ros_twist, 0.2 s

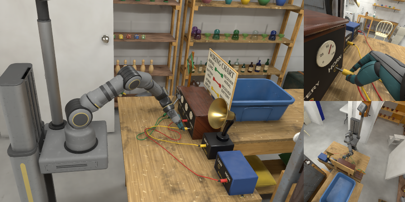R 577 124 50, 55 -4 -83, -7 -100 0, 2, tips 14 28 104, 13 49 106, 5 37 53. Base. Camera 167 -993 847, 18 86 -48, 98 -17 6

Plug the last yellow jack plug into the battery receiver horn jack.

twist: {linear: {x: 0.025, y: 0.006, z: -0.002}, angular: {x: 0.00, y: 0.00, z: 0.00}}
gripper: {position: 0.000}
thumb: {thumb_x: 0.004, thumb_y: 0.011, thumb_z: -0.005}
index: {index_x: 0.001, index_y: -0.010, index_z: -0.004}
middle: {middle_x: 0.000, middle_y: 0.000, middle_z: 0.000}
cmd_vel: {linear: {x: 0.000, y: 0.000}, angular: {z: 0.00}}
